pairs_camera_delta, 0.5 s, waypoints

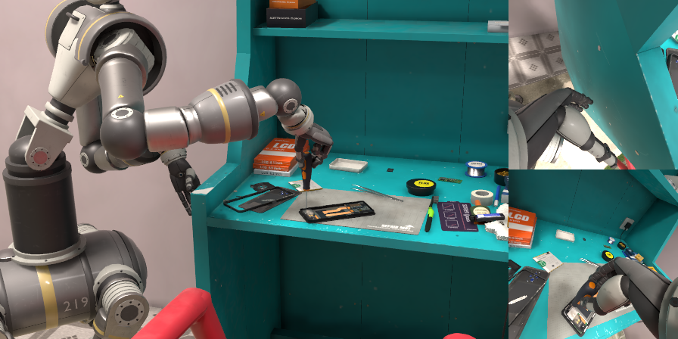R 116 -15 1629, -9 85 52, 86 -19 47, 14, tips 15 24 105, 21 52 106, 5 48 105, -8 37 47, -18 35 42. L -136 73 1828, 26 67 -69, -33 -61 -72, 81, tips 13 10 103, 18 -89 104, 3 -89 105, -11 -90 102, -24 -88 86. Camera 1407, -3 -94 -34

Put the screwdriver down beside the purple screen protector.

R: position x=+2 y=-1 z=+4 rotation rx=-0.8 ry=-37.1 rz=-13.7 grip=-14 thumb thumb_x=+1 thumb_y=+11 thumb_z=-3 index index_x=-2 index_y=-10 index_z=-3 middle middle_x=+1 middle_y=-1 middle_z=-1 ring ring_x=+0 ring_y=+0 ring_z=+0 little little_x=+0 little_y=+0 little_z=+0 | L: position x=+0 y=+0 z=+0
